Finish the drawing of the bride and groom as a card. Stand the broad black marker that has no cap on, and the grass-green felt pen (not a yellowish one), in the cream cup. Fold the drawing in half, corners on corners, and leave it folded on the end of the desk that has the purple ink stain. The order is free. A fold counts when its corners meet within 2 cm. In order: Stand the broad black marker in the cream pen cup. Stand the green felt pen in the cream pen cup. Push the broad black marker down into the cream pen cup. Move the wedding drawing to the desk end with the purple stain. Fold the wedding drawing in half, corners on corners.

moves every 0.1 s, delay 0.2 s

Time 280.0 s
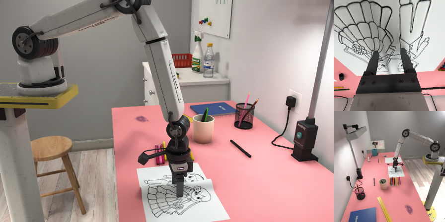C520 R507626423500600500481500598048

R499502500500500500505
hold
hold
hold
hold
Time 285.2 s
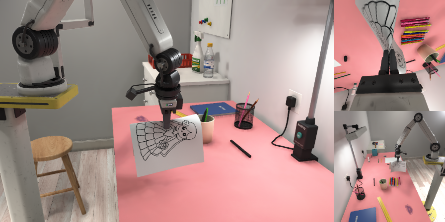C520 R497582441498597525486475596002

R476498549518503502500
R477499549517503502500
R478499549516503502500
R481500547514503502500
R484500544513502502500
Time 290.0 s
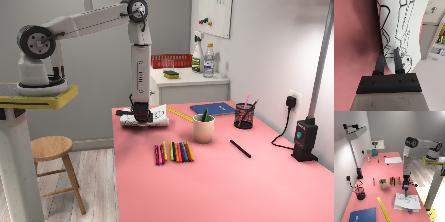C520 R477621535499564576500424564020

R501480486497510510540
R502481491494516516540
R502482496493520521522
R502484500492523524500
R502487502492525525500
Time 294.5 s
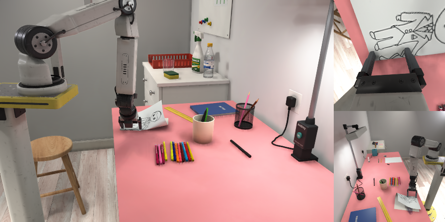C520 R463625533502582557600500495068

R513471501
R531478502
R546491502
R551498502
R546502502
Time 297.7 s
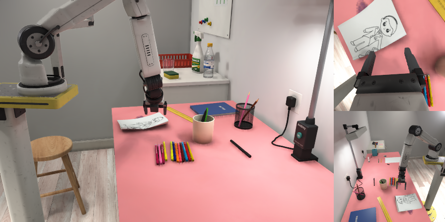C520 R489605527502582557600501495068

hold
hold
R499503503501498500500
R499506507501495500500
R499510512500490500500
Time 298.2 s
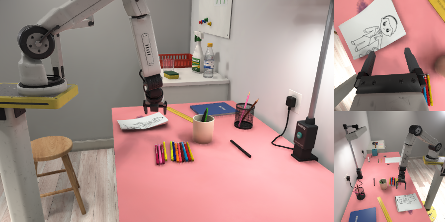C520 R489605527501582557600501496068

R499514517500486500500
R498517521500484500500
R498520520500484499500
R499523514501488499500
R500524507501494500500
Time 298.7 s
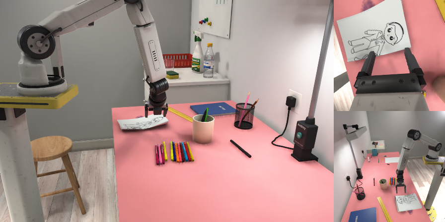C520 R489613536488582556598501521068

R500522503500498500500
R500519501
R500515500
R500511500500500500500
hold
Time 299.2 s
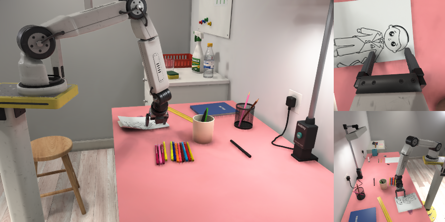C520 R488623538485582555596500526068

R500503500
hold
hold
hold
hold
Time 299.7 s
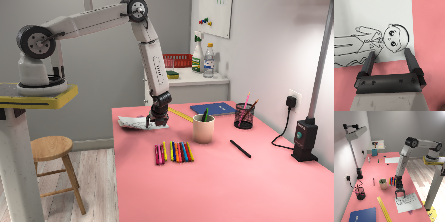C520 R489625538485582556596500526068

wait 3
R499496500
R500489499500500500500
R501478498
R502470495
R503468490
R504470486
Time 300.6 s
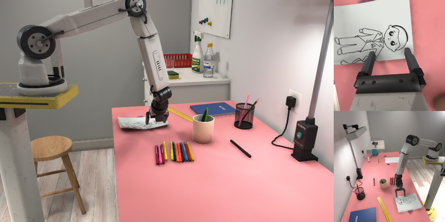C520 R489617537485582556596500526068

R504477487
R503485491
R502491494
R501494496
R501497498
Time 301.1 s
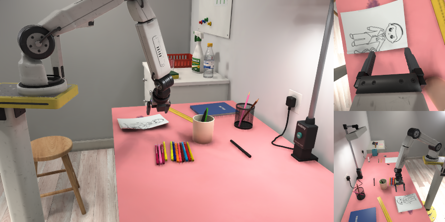C520 R491606532485582556596500526068

R501498499
hold
hold
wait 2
R495502500
R489504500
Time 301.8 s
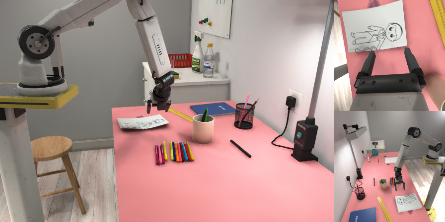C520 R491605531485582556596500526068

R480507500
R471510499
R461514499
R457515498
R461515498
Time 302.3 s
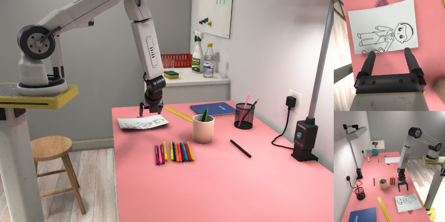C520 R478609531485582556596500526068

R469516499
R480519500500499500500
R491522500
R497521500
R499518500
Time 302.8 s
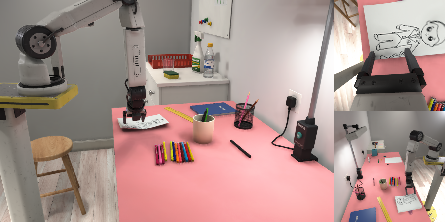C520 R465619531484582556596500527068

R500514500
R501510500
R501505500
hold
hold
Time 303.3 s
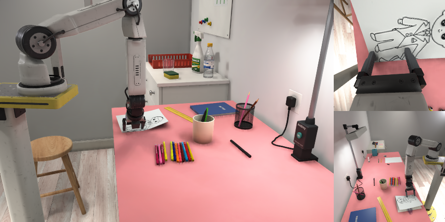C520 R464625531484581556596500527068

hold
hold
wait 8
R500496500
R500487500500500500500
R500476497
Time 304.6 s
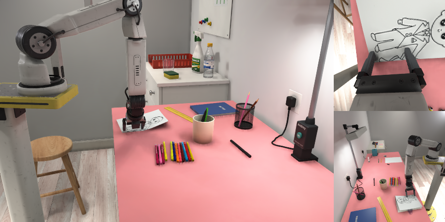C520 R464625531484581556596500527068

R502467492
R504464486
R505467482
R504475483
R503482488
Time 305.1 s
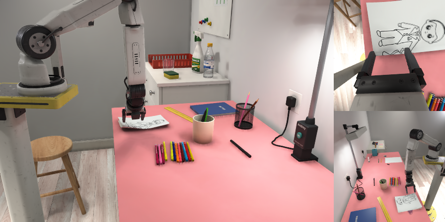C520 R465610527484581556596500527068

R502489492
R501493495
R500497497
R501498499
hold
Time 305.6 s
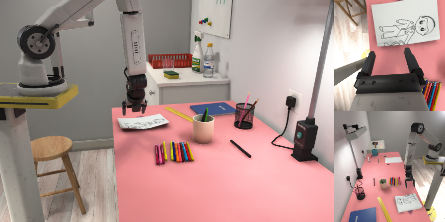C520 R466603522484581556596500527068

hold
R500500500
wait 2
R503503503
R507508508
R513515515
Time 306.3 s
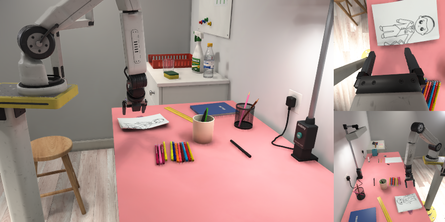C520 R467603522484581556596500527068

R519520520
R521523522
R519524520499500500500
R513525514
R506525507
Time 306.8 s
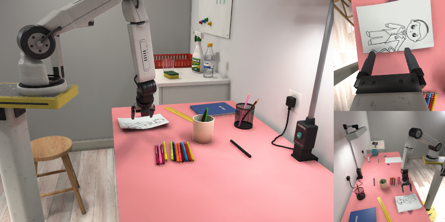C520 R476613531484582555596500527068

R502523502
R501519500
R500515500
R500511500
hold
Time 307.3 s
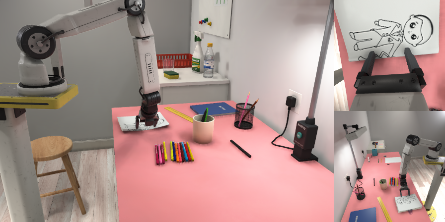C520 R478624533484582555596501527068

hold
hold
hold
hold
hold
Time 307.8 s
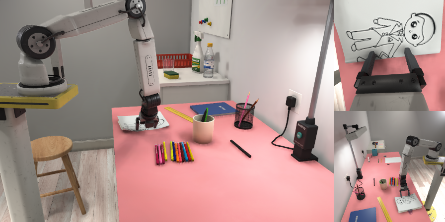C520 R478625533484581556596500527068

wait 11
R500496500
R500487499500500500500
R501475497501500500500
R502467492
R504464486
R505467482
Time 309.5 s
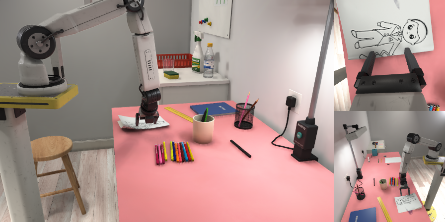C520 R479616532484581556596500527068

R505474484
R504482488
R502489492
R501494495
R501496498
